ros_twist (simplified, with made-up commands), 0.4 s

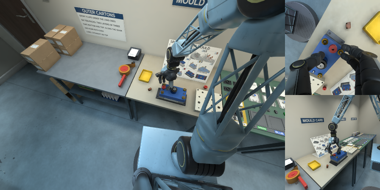R 532 105 110, 0 0 -100, 91 40 0, 49, tips 0 -37 176, 30 35 177, 0 36 178, -30 120 162. Base. Camera 8 213 788, 51 7 -86, 14 -99 0

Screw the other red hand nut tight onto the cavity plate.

twist: {linear: {x: 0.064, y: -0.203, z: 0.023}, angular: {x: 0.00, y: -0.02, z: -0.82}}
gripper: {position: 0.046}
thumb: {thumb_x: 0.000, thumb_y: 0.003, thumb_z: 0.000}
index: {index_x: 0.000, index_y: -0.018, index_z: 0.003}
middle: {middle_x: 0.000, middle_y: -0.007, middle_z: 0.000}
ring: {ring_x: 0.000, ring_y: 0.002, ring_z: -0.002}
cmd_vel: {linear: {x: 0.000, y: 0.000}, angular: {z: 0.000}}
